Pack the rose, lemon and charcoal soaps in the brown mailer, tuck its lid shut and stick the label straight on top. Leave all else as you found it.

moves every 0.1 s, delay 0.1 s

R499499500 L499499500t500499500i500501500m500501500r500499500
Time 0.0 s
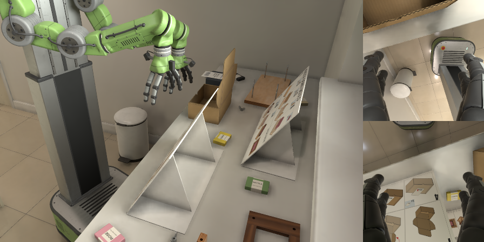C533 R486630493500600500564500577126t518426647i518574647m482574647r482426647e411583496 L500655565500600500436500423126t518574647i518426647m482426647r482574647e424601575

R497499494t500506500i500494500m500494500r500506500 L502494501500500499500t500494500i500506500m500506500r500494500
R494500484t500512500i500489500m500489500r500511500 L508486503500500497500t500488500i500512500m500512500r500488500
R490500470i500489500m500489500r500511500 L516476505500500494500t500488500i500512500m500512500r500488500
R487500457500501500500t500509499i500489499m500489499r500511499 L523466506500500491500t500491500i500511500m500511500r500489500
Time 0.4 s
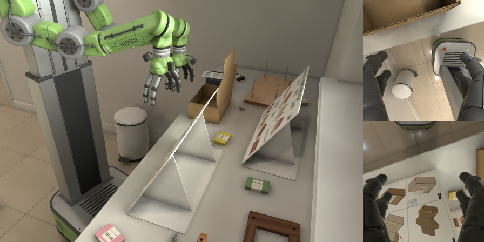C533 R484630487500600500564500577111t518437647i518564647m482564647r482436647e409583494 L504650566504600500436502423111t518563647i518437647m482437647r482563647e425600575

R485501450t500506500i500489500m500489500r500511500 L527461507501500490500t500494500i500511500m500511500r500489500
R485500449t500505500i500490500m500490500r500510500 L528459508501500489500t500495500i500510500m500510500r500490500
R484500450t500506500i500495500m500495500r500505500 L528459508501500489500t500495500i500504500m500504500r500496500
R484500450499501500500t500507500i500496500m500496500r500503500 L528459509501500489500t500494500i500503500m500503500r500497500
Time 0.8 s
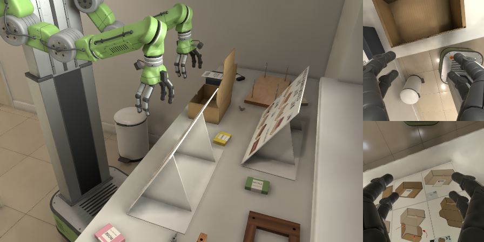C533 R478631466500600501565500576093t518444647i518553647m482553647r482447647e406583487 L516634569519598500437513423092t518556647i518448647m482448647r482552647e431597574

R485500450t500501500i500492500m500492500r500508500 L529459509500500490500t500499500i500508500m500508500r500492500
R485500449t500513501i500473498m500473498r500527498 L529459509500500490500t500487501i500527498m500527498r500473498e523495499
R485500449499501500500t500501500i500501500m500501500r500500499 L528459509501500489500t500499500i500500499m500500499r500500499e523495500
R485501450t500501500i500507500m500507500r500494500 L528460508501500489500t500499500i500493500m500493500r500507500e523495500
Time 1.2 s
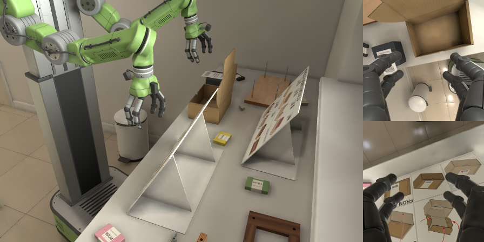C533 R472631445500600500566500575067t518453647i518537646m482537646r482463646e405582480 L529617573533594501439522423068t518547648i518463646m482463646r482537646e440595574

R485500449 L525464507500500491500t500504499e522494501
R485500450500501500500r500493500 L518472506500500493500i500493500m500493500r500507500e517495501
R485500449 L511482504500500495500e510497500
R485500450499501500500e503489475 Le504499500
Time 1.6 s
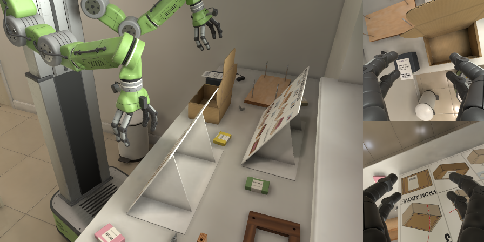C533 R467631424500600501567499575086t518449647i518551647m482551647r482450647e406580470 L538605575543590501442528424086t518551647i518449647m482449647r482551647e448593574

R484500450
R485499450 L498499500
R485500450499501499500
R485499450
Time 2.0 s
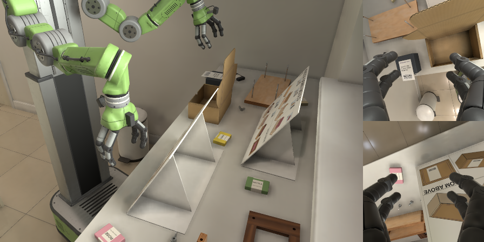C533 R461632403500600501567500574086t518449647i518551647m482551647r482449647e408575458 L538605575543590501442528423086t518551647i518449647m482449647r482551647e448593574

R485500450499501500500
R486499449
R487499457
R490499466499501499500
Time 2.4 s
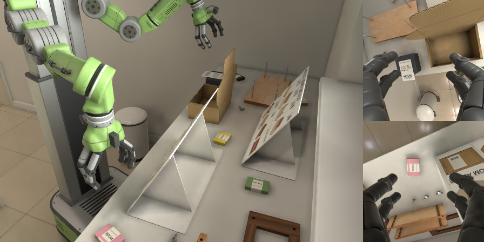C533 R455632382499600501568500574086t518449647i518551647m482551647r482449647e409568444 L538605575543590501442528424086t518551647i518449647m482449647r482551647e447593574

R493499480
R497498492
hold
hold
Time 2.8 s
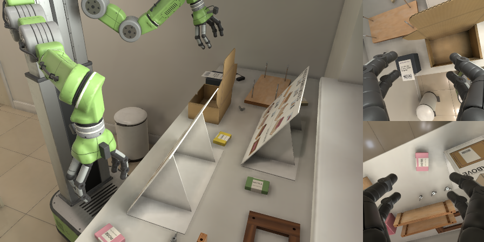C533 R453632377500600501568499573086t518449647i518551647m482551647r482449647e409565440 L538605575543590501442528424086t518551647i518449647m482449647r482551647e447593574

hold
hold
hold
hold
R499499502
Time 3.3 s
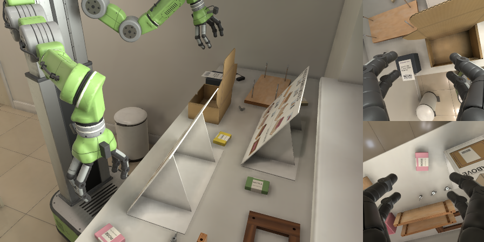C533 R453632377500600500568500573086t518449647i518551647m482551647r482449647e409566440 L538605575543590501442528424086t518551647i518449647m482449647r482551647e447593574

R499499502
hold
hold
L499500501
R499503501e501501499 L499504501e502506500
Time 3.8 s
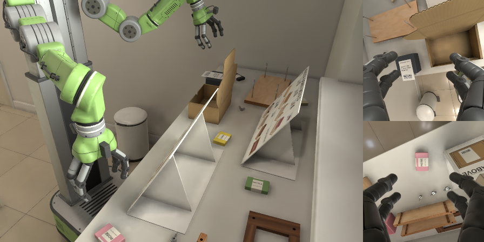C533 R453632377500600500568500573086t518449647i518551647m482551647r482449647e409566441 L538605575543590501442528424086t518551647i518449647m482449647r482551647e447593574

R499510501e501508499 L499511501e502513500
R499518501e501517499 L499518501e502519500
R499524501e501523499 L500524501e500523500
R499528501e501525499 L500529500e499526499
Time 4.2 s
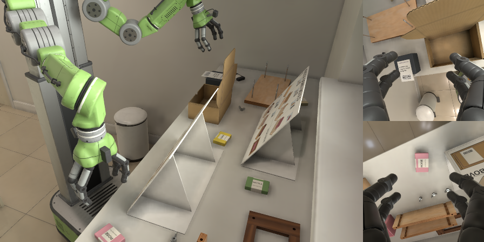C533 R453638377500600500568500573086t518449647i518551647m482551647r482449647e409572440 L538611575543590501442528424086t518551647i518449647m482449647r482551647e447600574

R499527501e501525499 L499527500e499526499
R499525501e501524499 L499525501e500525500
R499522501e501523500 L499522501e501523500
R499521501e501522500 L499521501e501523500
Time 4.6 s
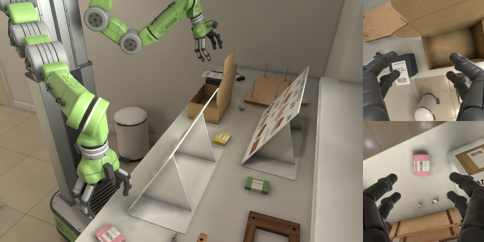C533 R453650377500600500568500573086t518449647i518551647m482551647r482449647e409582440 L538623575543590501442528423086t518551647i518449647m482449647r482551647e447610574

R499522501e501522499 L499522501e501523500
R499522501e501522499 L499522501e501523500
R499521501e501522499 L499522501e501523500
R499518501e501521500 L499518501e502521500
